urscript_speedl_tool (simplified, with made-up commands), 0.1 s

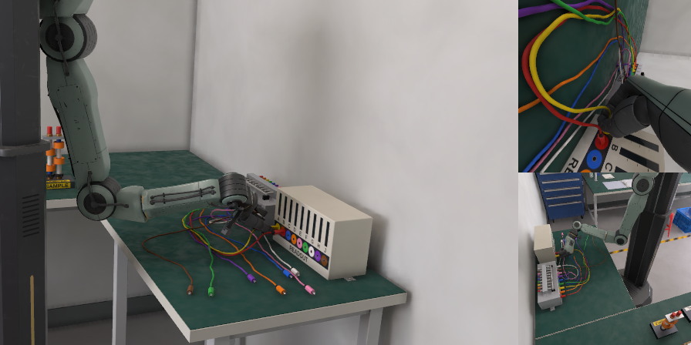R 75 624 1707, 74 60 30, -46 12 88, 0, tips 16 48 149, 24 57 148, 8 53 82, -14 49 73. Base. Camera 663, 2 26 97, 100 -8 0

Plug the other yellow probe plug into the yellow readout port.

speedl(in_tool([0.000, 0.000, 0.000, 0.00, 0.00, 0.00]), a=5)
rq_move(255)
set_thumb([0.000, 0.000, 0.000])
set_index([0.000, 0.000, 0.000])
set_middle([0.000, 0.000, 0.000])
set_ring([0.000, 0.003, -0.017])
set_base([0.000, 0.000, 0.00])
